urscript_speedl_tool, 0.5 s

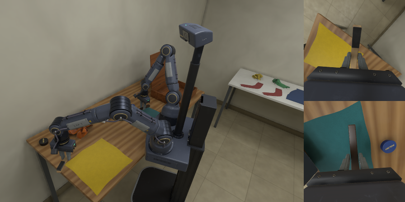R 19 917 1278, 0 100 0, -68 0 73, 27. L -372 839 652, 0 100 0, -100 0 7, 21. Base. Camera 1006, 6 55 83, 99 -11 0

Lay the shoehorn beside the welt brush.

speedl(in_tool([-0.007, -0.054, 0.080, 0.00, 0.01, -0.37]), a=5) # right
rq_move(199) # right
speedl(in_tool([0.000, 0.000, 0.000, 0.00, 0.00, 0.00]), a=5) # left
rq_move(214) # left
set_base([0.000, 0.000, 0.000])
